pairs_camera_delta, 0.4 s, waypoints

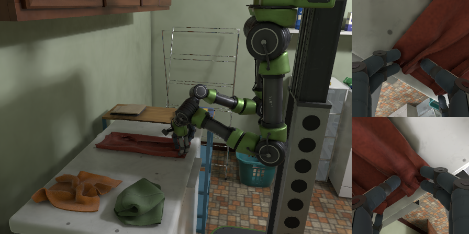R 41 106 1433, -5 97 24, 79 -11 60, 28, tips 0 -23 145, 12 22 147, -12 22 147. L 16 145 1330, 1 88 47, -46 -41 79, 29, tips 0 24 145, 12 -22 146, -12 -22 146. Base. Camera 1496, 2 -93 -36

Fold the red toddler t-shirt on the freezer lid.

R: position x=+0 y=+5 z=+2 rotation rx=+0.0 ry=-0.1 rz=+0.1 grip=-1 thumb thumb_x=+0 thumb_y=+1 thumb_z=+0 index index_x=+0 index_y=+0 index_z=+0 middle middle_x=+0 middle_y=+0 middle_z=+0 | L: position x=+0 y=+4 z=+3 rotation rx=+0.1 ry=-0.1 rz=+0.1 grip=-5 thumb thumb_x=+0 thumb_y=-4 thumb_z=-1 index index_x=+0 index_y=+3 index_z=-1 middle middle_x=+0 middle_y=+3 middle_z=+0 | base forward=+0 left=+0 turn_left=+0.0
